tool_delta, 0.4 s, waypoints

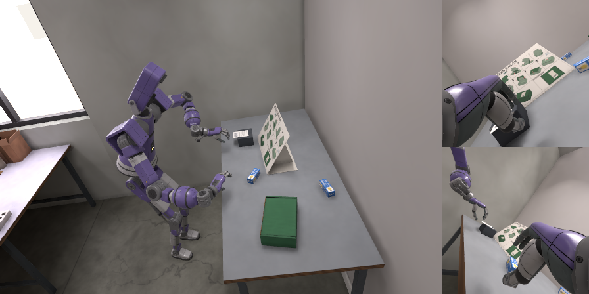R -174 1117 1224, 36 73 58, 39 -68 62, 65, tips 15 7 124, 21 87 125, 4 87 125, -12 87 122. L -163 1125 1665, 60 80 0, -80 60 7, 31, tips 15 -22 125, 21 -69 125, 4 -68 125, -12 -69 122. Base. Camera 1226, -10 58 81, 98 17 0

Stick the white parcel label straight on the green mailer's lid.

R500500500500500500501t500500500i500500500m500500500r500500500 L422490486508500494495t500497500i500503500m500502500r500501500 B500500500
